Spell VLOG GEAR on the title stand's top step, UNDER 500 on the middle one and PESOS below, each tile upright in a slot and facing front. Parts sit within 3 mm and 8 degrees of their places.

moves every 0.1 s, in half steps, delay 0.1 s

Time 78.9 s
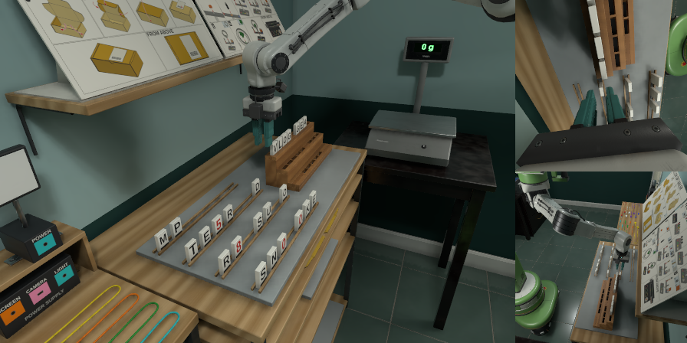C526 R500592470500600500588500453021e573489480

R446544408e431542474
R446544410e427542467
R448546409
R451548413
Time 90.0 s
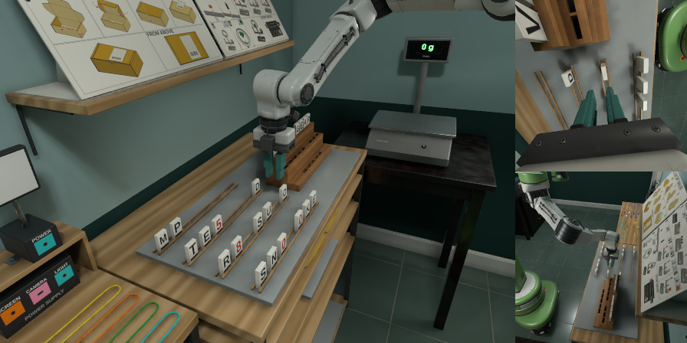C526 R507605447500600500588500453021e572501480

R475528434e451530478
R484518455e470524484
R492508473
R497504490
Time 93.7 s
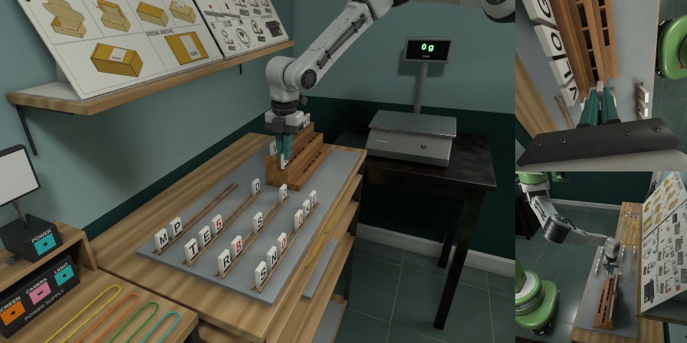C526 R516601472500600500588500453009e586493483

R500504513
R499502504
hold
hold
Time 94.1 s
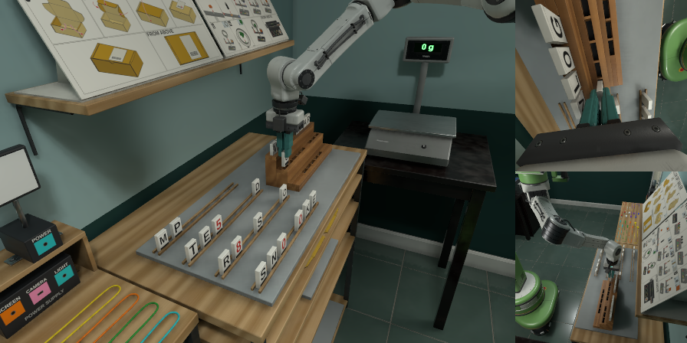C526 R516601476500600500588500453009e587494483

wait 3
R502502499
R502506499
R500510500
R500510500
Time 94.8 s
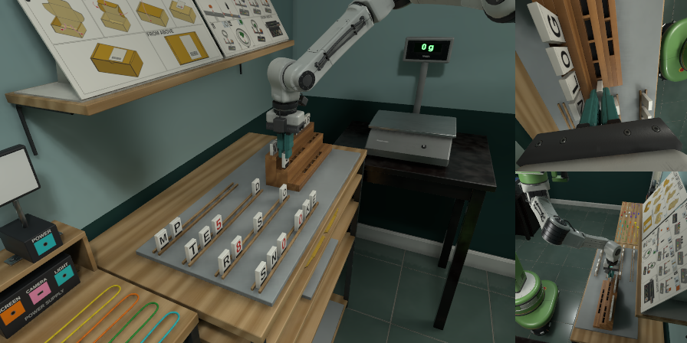C526 R516602476500600500588500453009e587494483

R500510500
R500510500
R500512500
R500510500
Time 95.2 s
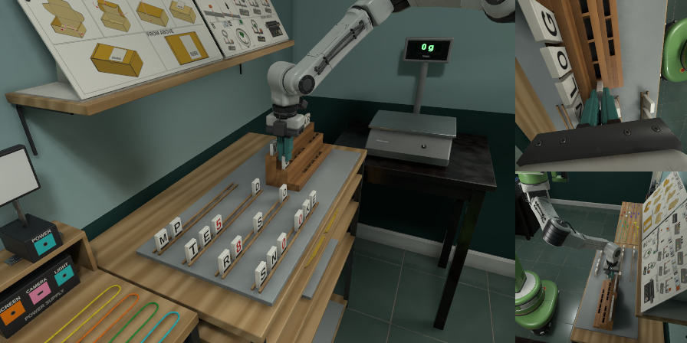C526 R516605476500600500588500453009e586496483

R500506500
hold
hold
R500502500500500500510
R500502500500500500504
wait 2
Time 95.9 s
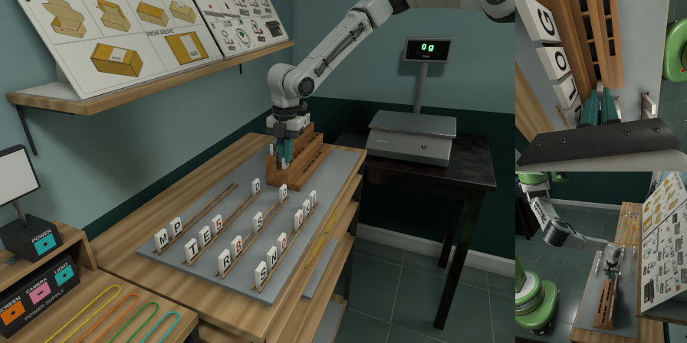C526 R516606476500600500588500453009e586497483

hold
hold
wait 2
R500472500
R501450496e506458500
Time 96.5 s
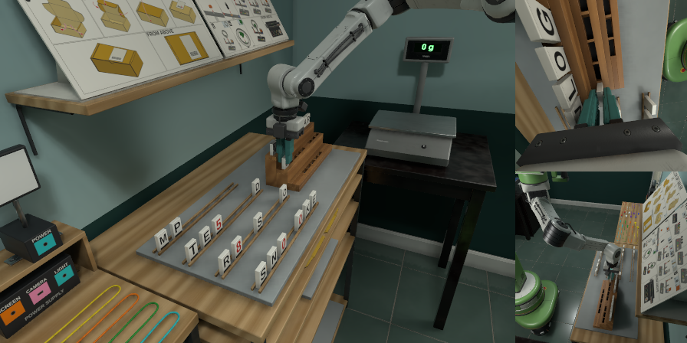C526 R516606476500600500588500453013e586497483

R496448474
R492464448
R487480420
R486492402500500500508e467502494
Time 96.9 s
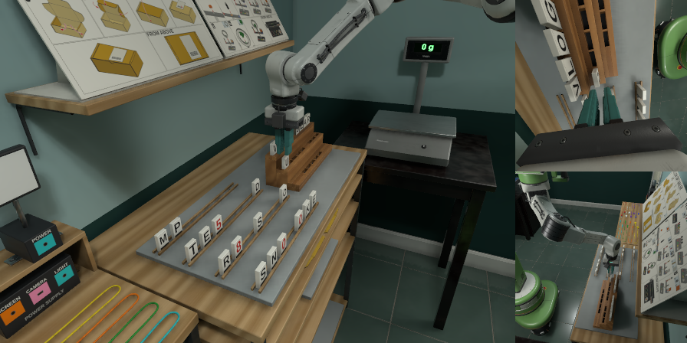C526 R515596469500600500588500453013e586491483

R483504392e453510492
R484510390
R483516388
R483522388
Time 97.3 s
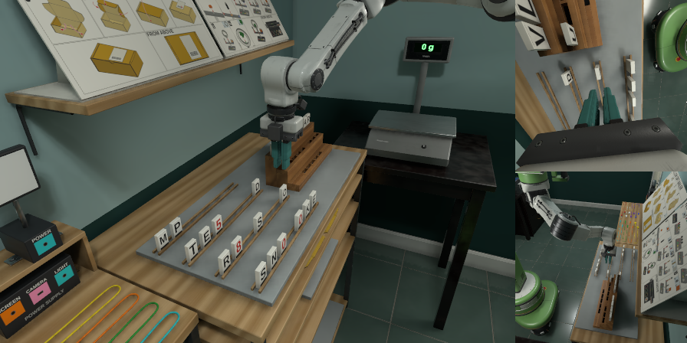C526 R512597446500600500588500453014e578493481

R482524388e431544475
R482526388e428546470
R482526390e426546465
R485528392
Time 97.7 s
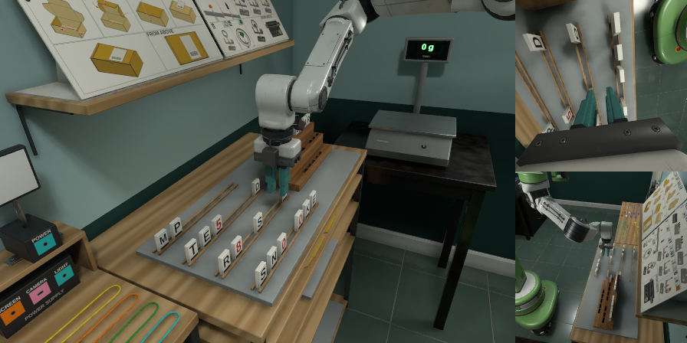C526 R508603423500600500588500453021e564502477

R482526390
R483530392
R485528400
R487524414e443536447
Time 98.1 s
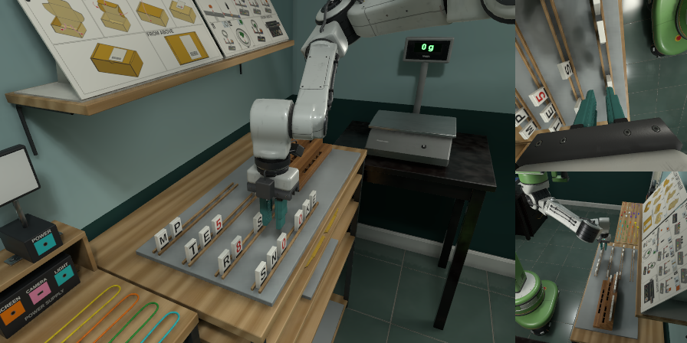C526 R504609400500600500588500453021e549513467

R491516440e461520462
R494508466e481514479
R498502488
R501500496
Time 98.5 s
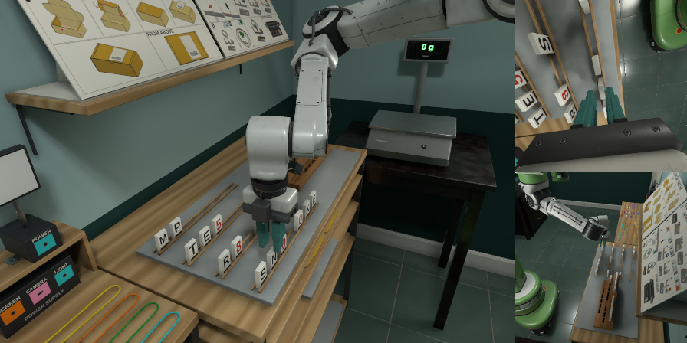C526 R502612389500600500588500453021e540519459

hold
hold
hold
R500516500
R500532500
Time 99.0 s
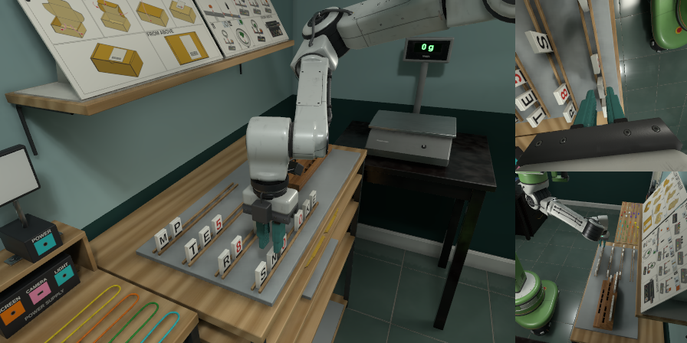C526 R502612389500600500588500453021e540520458

R500532500
R500522500
hold
hold
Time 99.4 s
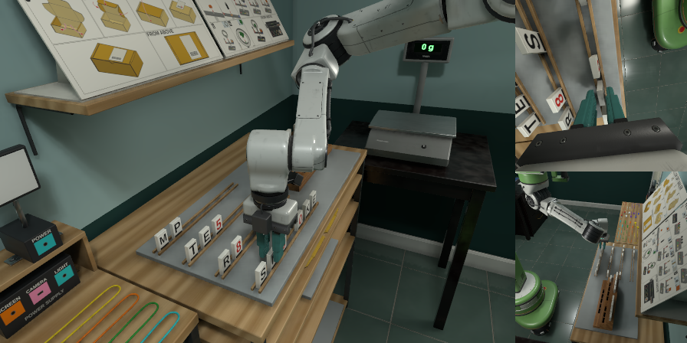C526 R502618389500600500588500453021e540524457

R500500500
R500500500500500500479
hold
hold
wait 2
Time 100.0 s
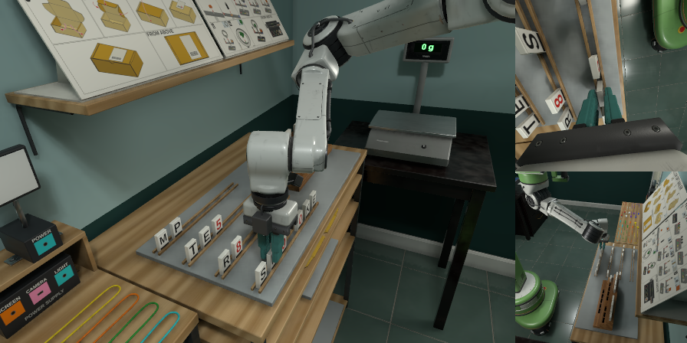C526 R502619389500600500588500453011e540524457

hold
hold
hold
R500480500
R501458502
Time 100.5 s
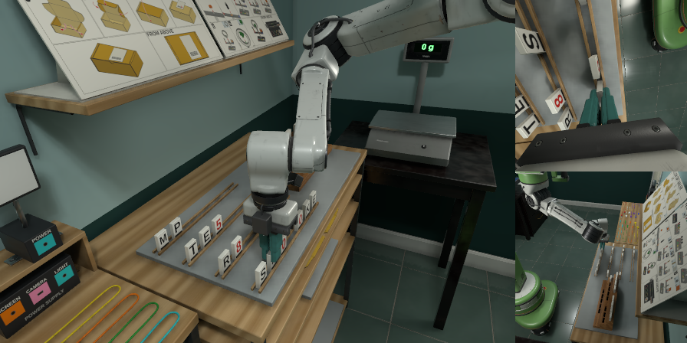C526 R502618389500600500588500453009e540524457

R501442510
R504438520e507448523
R510438537
R513442555
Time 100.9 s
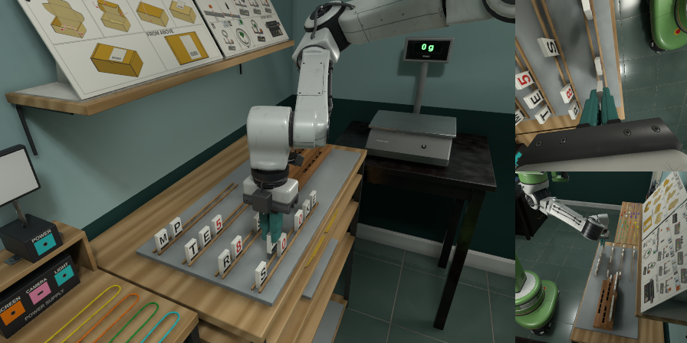C526 R503606392499600500588501453009e541517460

R521452573
R525460586
R531468597
R533476605e584452547
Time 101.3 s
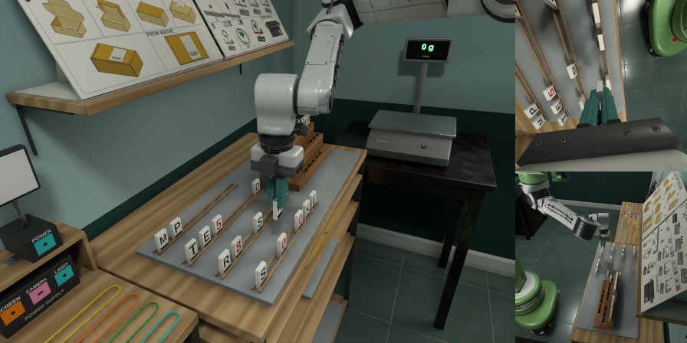C526 R507597408500600500588500453009e552506470

R534484609e584452541
R534490609
R534496609
R532500609
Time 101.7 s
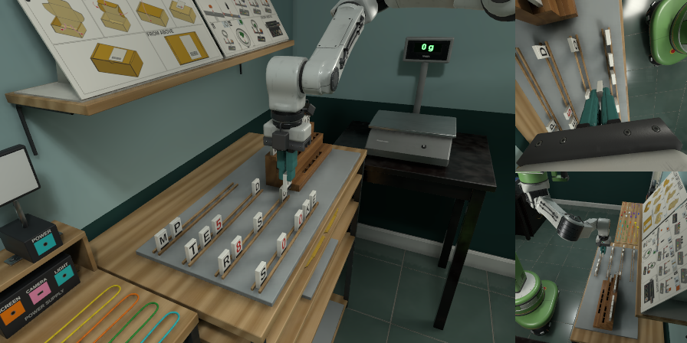C526 R515594430500600500588500453009e571497479

R530504610e572472515
R529508612e559474509
R529510611
R526512609
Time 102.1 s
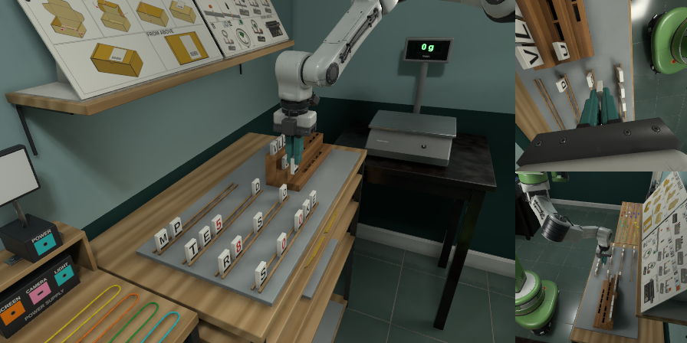C526 R521595454500600500588500453009e586491483

R520514605
R516516596
R508516584e511502501
R499516570
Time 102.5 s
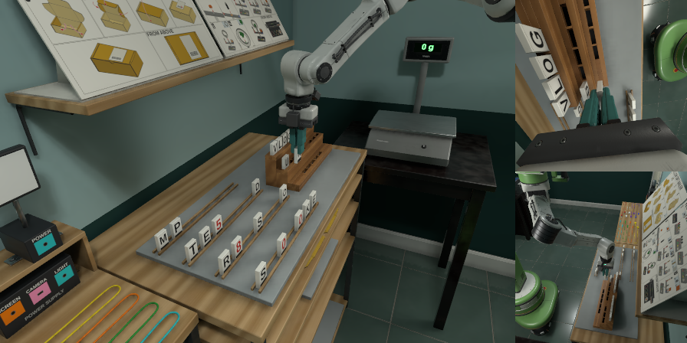C526 R525598475500600500588500453009e595490484

R488514548
R479512527
R476508512
R482506502
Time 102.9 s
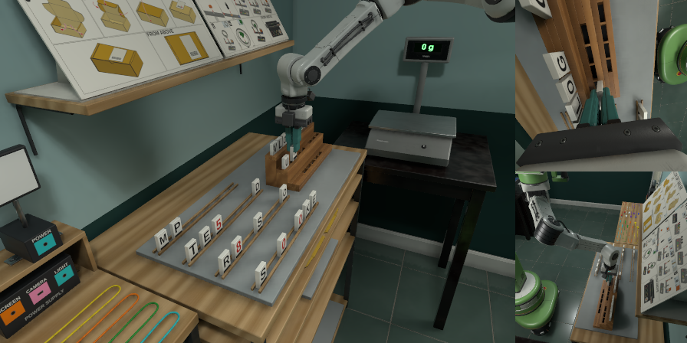C526 R522601484500600500588500453009e594493484

R491502497
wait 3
R500500500
hold
hold
R499502498
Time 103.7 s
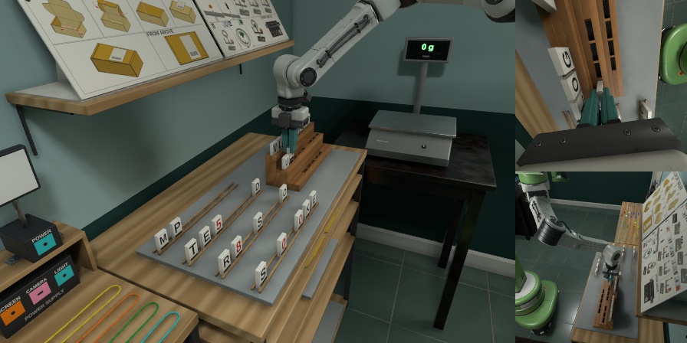C526 R520602484500600500588500453009e591494484

R499506498
R500510500
R500510500
R500510500
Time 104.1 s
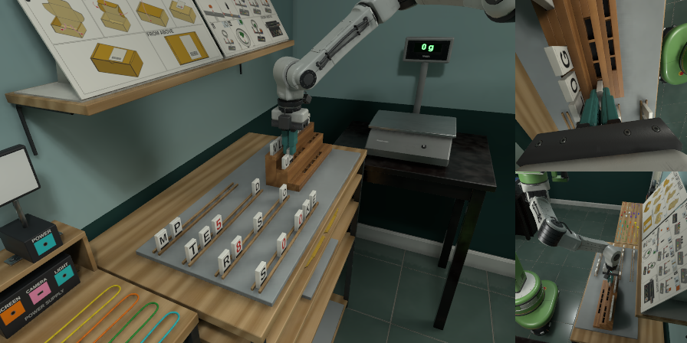C526 R520603484500600500588500453009e591495484

R500510500
R502512499
R502510499
R500506500
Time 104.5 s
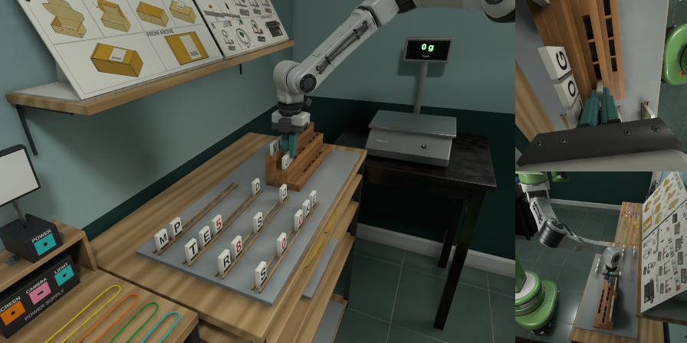C526 R520606484500600500588500453009e591497484

hold
hold
R500500500
hold
hold
hold
R500500500500500500510
R500500500500500500504
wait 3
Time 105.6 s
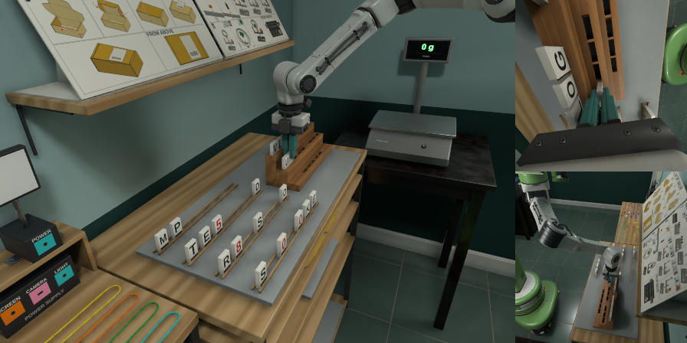C526 R520606484500600500588500453009e591497484

hold
hold
hold
R500474500
R499452498
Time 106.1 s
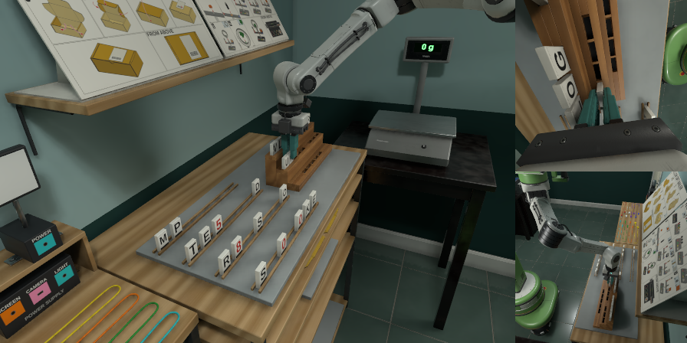C526 R520606484500600500588500453013e591497484

R496448480
R489460459
R480478443e478480496
R471494440500500500508
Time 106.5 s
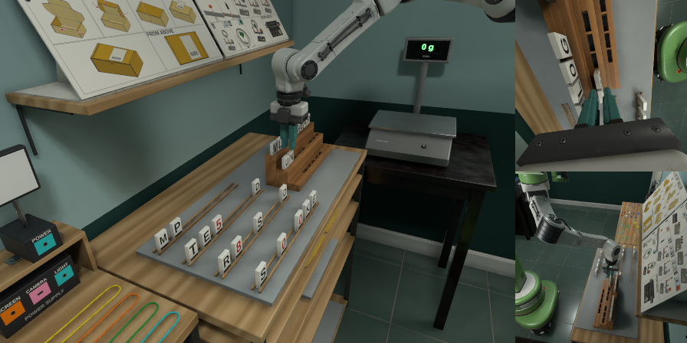C526 R519596478500600500588500453013e592491484

R457514442
R444530448
R435542460
R433550473
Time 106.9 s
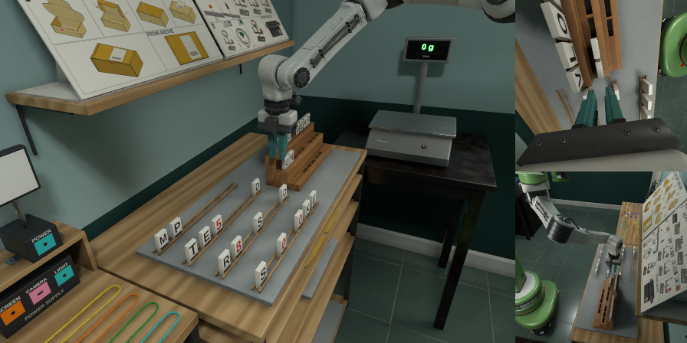C526 R509600467500600500588500453021e582494482

R436552484
R443548491e443540478
R459534496
R477520501
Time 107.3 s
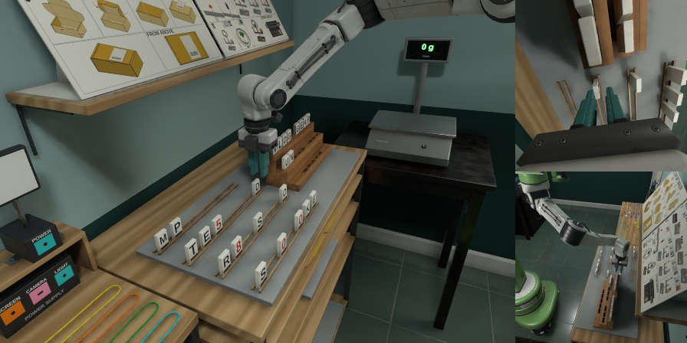C526 R496610464500600500588500453021e568504478

R490508501
hold
hold
hold
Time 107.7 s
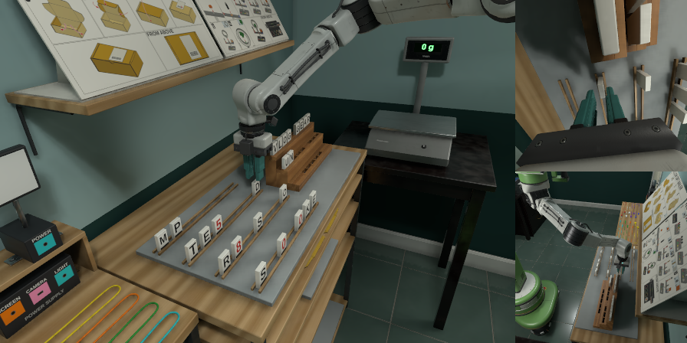C526 R494612464500600500588500453021e565507477

hold
R500516500
R500530500
R502532499
R500522500
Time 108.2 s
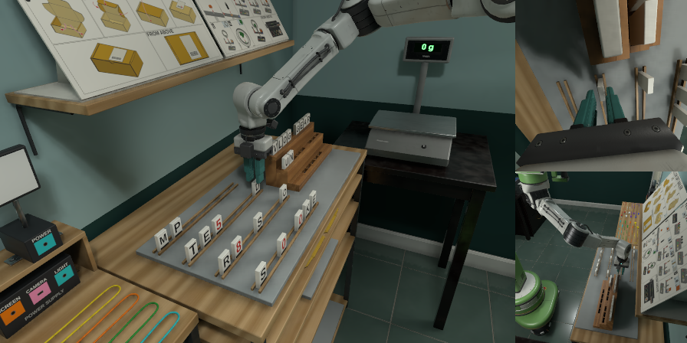C526 R494615464500600500588500453021e565509476

hold
hold
hold
R500500500500500500479
hold
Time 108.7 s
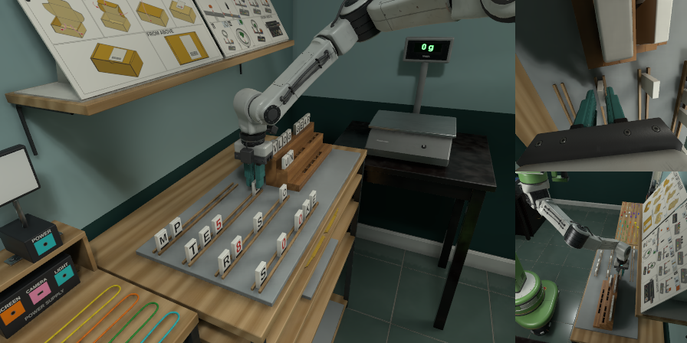C526 R494618464500600500588500453021e564511476

hold
hold
hold
hold
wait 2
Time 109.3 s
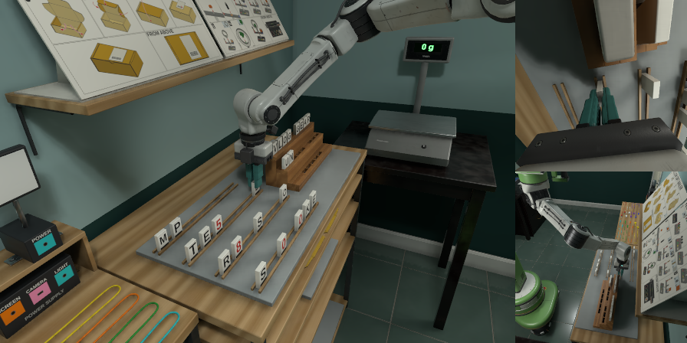C526 R494618464500600500588500453009e564511476

hold
hold
R502480499
R503458501e504466507
R513436502
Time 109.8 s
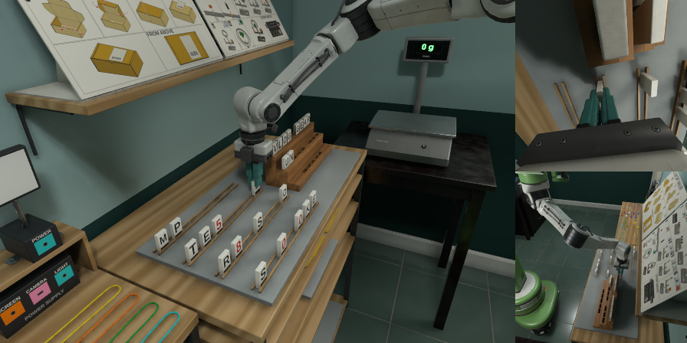C526 R494616464500600500588500453009e565511476

R524426503
R538418507
R547418517
R555426529e562432516
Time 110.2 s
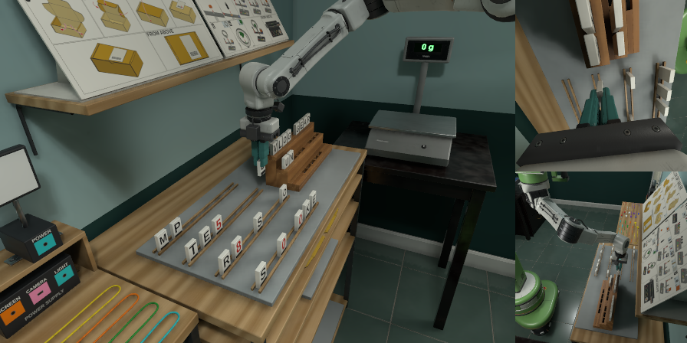C526 R500600465499600500588501453009e571499480

R561436541e562438512
R564454557e564454509
R563472568
R559490574
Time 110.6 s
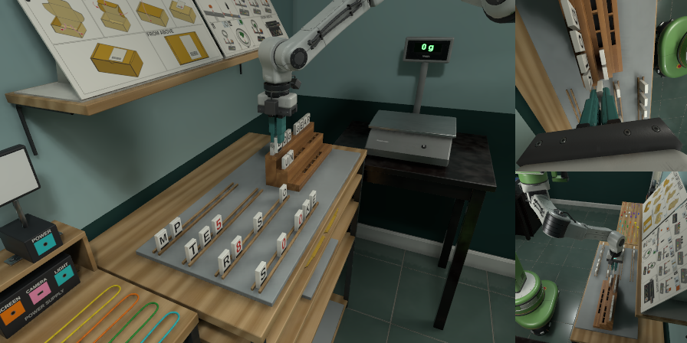C526 R513588475500600500588500453009e585487482

R553506574
R544522566e535510504
R536536554
R521550533
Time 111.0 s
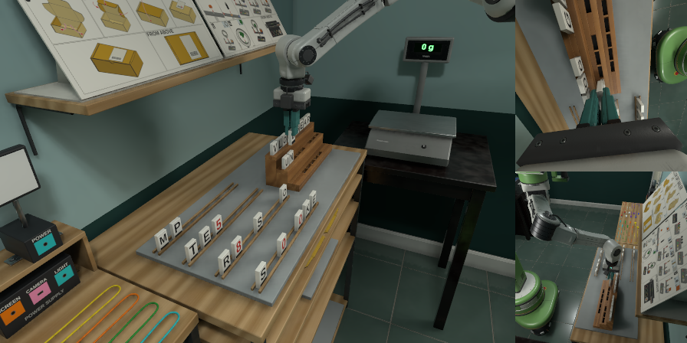C526 R523591489500600500588500453009e596487484

R509556514
R500544500
R496528495
hold
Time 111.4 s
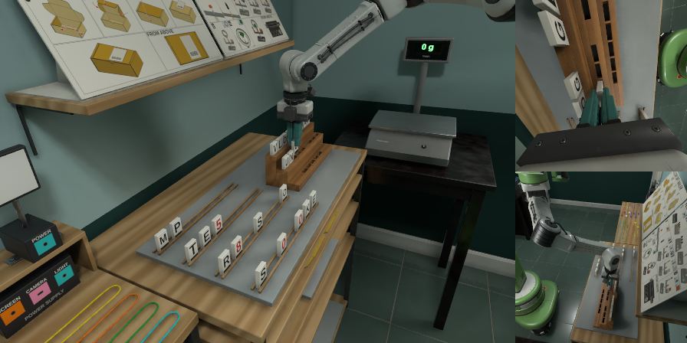C526 R525601492500600500588500453009e596494484

R499504498
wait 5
R500500500
R499504498
R499510498
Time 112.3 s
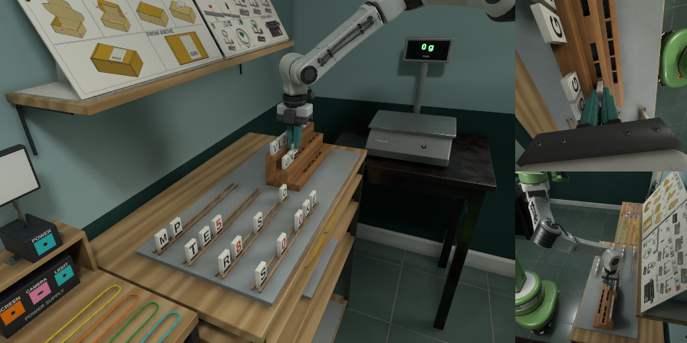C526 R524602492500600500588500453009e596496484

R500512500
R500512500e494502500
R500510500
R500510500
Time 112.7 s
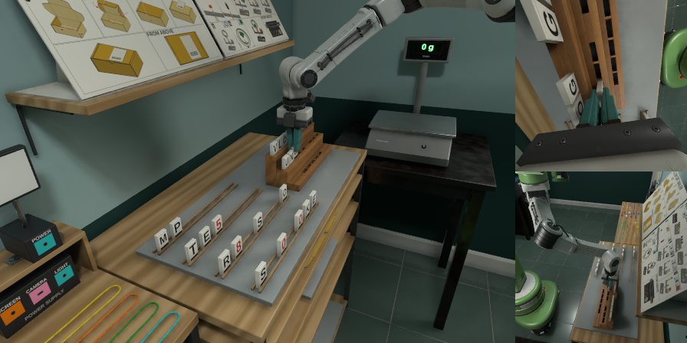C526 R524605492500600500588500453009e595497484

R500510500
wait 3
R500500500500500500510
R500500500500500500504
hold
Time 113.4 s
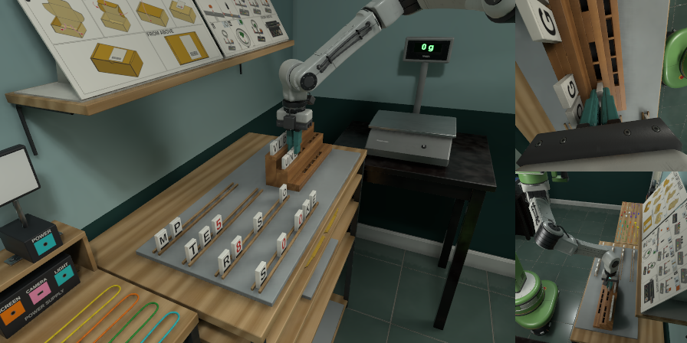C526 R524606492500600500588500453009e595498484

hold
hold
hold
hold
